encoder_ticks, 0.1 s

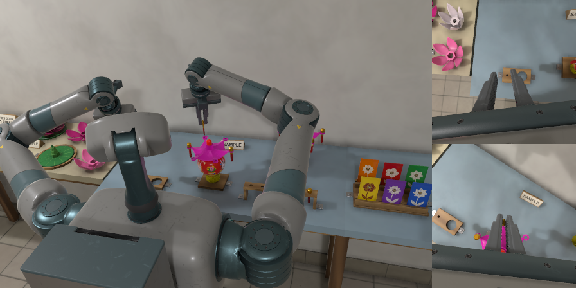R joints 98 8 -76 84 -104 91 52, 697 89 232, 39 17 -91, 40 -92 0, 8. L joints 94 59 -69 125 -98 103 72, 567 330 220, 41 7 -91, 18 -98 0, 30. Torso joints 574. Base. Camera -435 -322 928, 79 26 -56, 26 -96 -8
3158,2137,1187,3008,861,3079,2636,8,3120,2724,1267,3471,928,3215,2872,30,574,0,0,2048

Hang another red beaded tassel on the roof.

3154,2138,1185,3010,858,3076,2638,6,3120,2724,1267,3471,928,3215,2872,30,574,0,0,2048
